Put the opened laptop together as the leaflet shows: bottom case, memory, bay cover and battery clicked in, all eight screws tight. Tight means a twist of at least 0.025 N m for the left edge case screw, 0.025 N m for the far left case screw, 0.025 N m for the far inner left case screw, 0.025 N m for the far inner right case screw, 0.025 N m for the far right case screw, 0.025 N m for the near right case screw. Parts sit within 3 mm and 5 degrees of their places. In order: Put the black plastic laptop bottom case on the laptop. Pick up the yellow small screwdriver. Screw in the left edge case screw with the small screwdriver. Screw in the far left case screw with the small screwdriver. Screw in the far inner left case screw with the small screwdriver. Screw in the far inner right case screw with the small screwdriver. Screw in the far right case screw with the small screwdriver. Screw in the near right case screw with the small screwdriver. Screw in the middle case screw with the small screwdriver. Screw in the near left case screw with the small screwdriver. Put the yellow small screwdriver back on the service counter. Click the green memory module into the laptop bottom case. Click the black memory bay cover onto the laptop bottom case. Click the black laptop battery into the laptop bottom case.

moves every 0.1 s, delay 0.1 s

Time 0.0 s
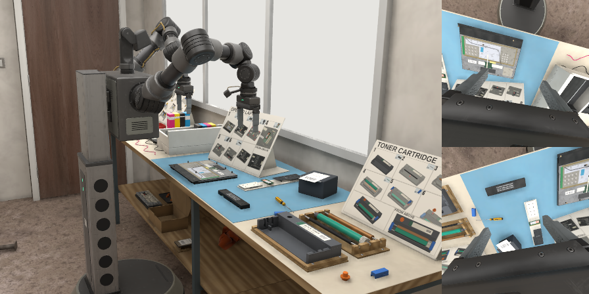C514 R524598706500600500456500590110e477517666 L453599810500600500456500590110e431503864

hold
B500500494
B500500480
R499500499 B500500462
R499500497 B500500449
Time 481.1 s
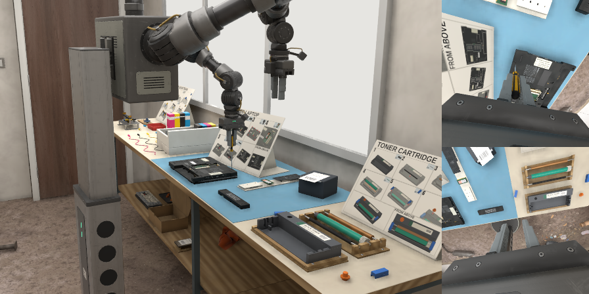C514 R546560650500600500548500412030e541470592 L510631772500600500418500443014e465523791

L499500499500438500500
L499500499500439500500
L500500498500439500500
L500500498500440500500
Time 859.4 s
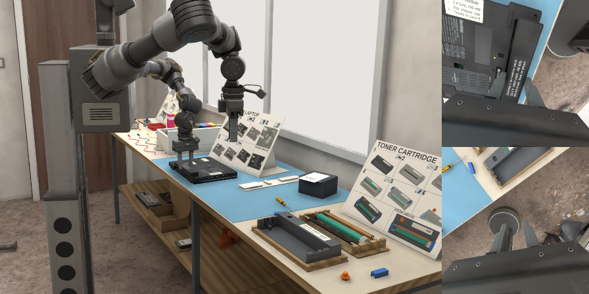C514 R506585600500600500511500401030e480496548 L458656767500600500410500456040e436550812

L499499499
L499501499
L500503500
L500503500
L500503500
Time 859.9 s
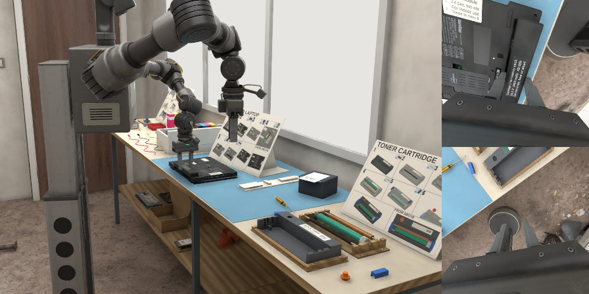C514 R506585600500600500511500401030e480496548 L458657766500600500410500456040e436551812

L500498500
hold
hold
hold
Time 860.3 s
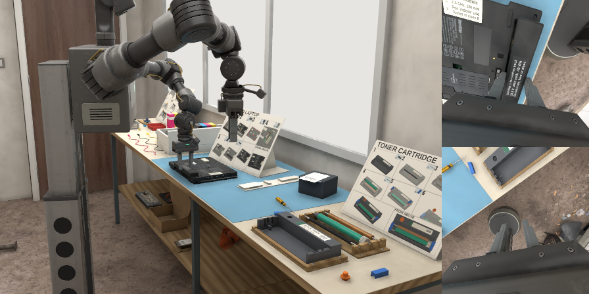C514 R506585600500600500511500401030e480496548 L458657766500600500410500456040e436551812

L499499500
hold
hold
L500497500
L500496500500500501500
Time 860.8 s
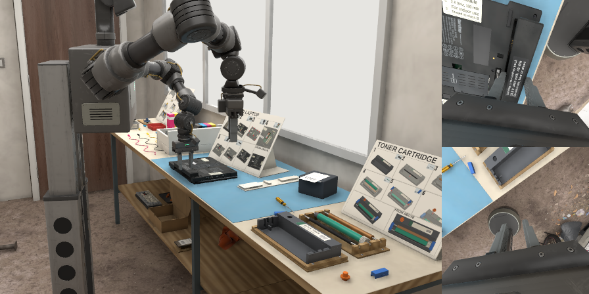C514 R506585600500600500511500401030e480496548 L457657766500600500410500456040e436551812

hold
hold
hold
L499499500
L498498500
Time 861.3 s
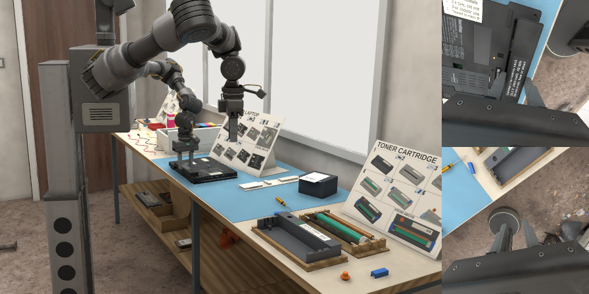C514 R506585600500600500511500401030e480496548 L457656767499600500410499456040e437551812

hold
L499499499
hold
hold
hold
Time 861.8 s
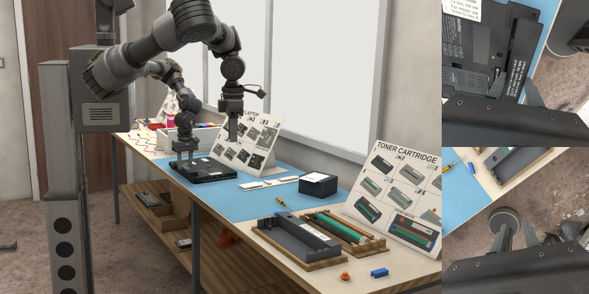C514 R506585600500600500511500401030e480496548 L457656766499600500410500456040e436551812

hold
L499501500
L499503500
L500504500
L500503500
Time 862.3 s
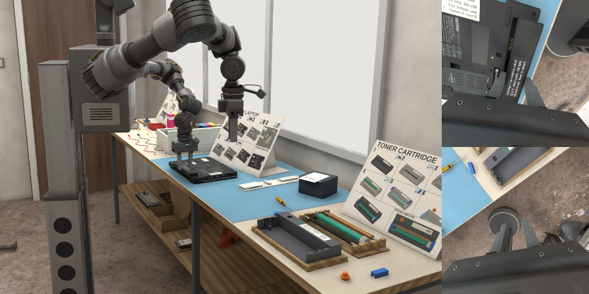C514 R506585600500600500511500401030e480496548 L457657766499600500410499456040e436551812

L500503500
L500502500
hold
hold
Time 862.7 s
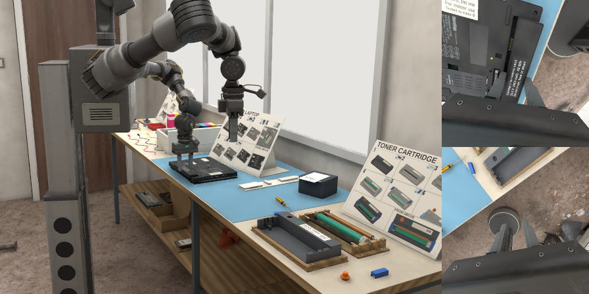C514 R506585600500600500511500401030e480496548 L457659767499600500410499456040e437552812

hold
L500499500
L501499500
hold
L501500500
L500501500
L500502500
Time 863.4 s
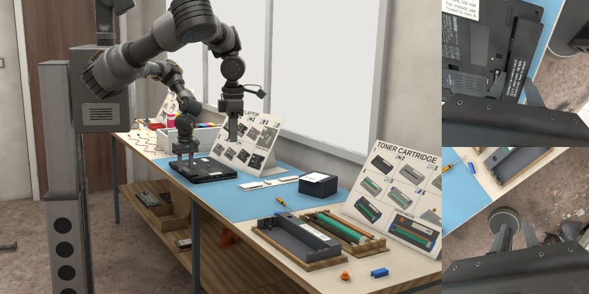C514 R506585600500600500511500401030e480496548 L457659767499600500410500456040e437552812

hold
hold
hold
L500499500
hold
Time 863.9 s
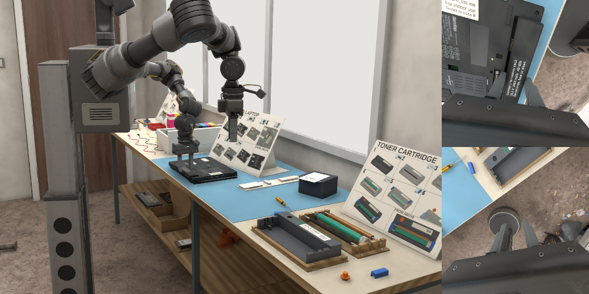C514 R506585600500600500511500401030e480496548 L457659767500600500410500456040e437552811

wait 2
L500500500500500500510
L500500500500500500507
L500491500
L501483500
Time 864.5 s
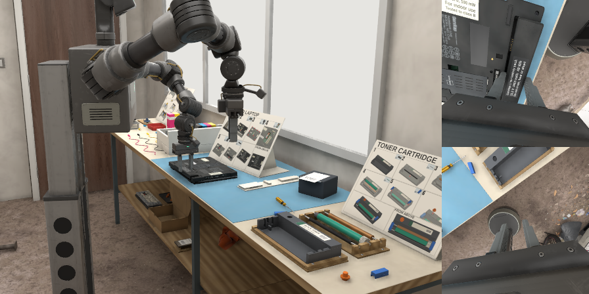C514 R506585600500600500511500401030e480496548 L457659767500600500410500456045e437552812

L501486500
L502494500
hold
hold
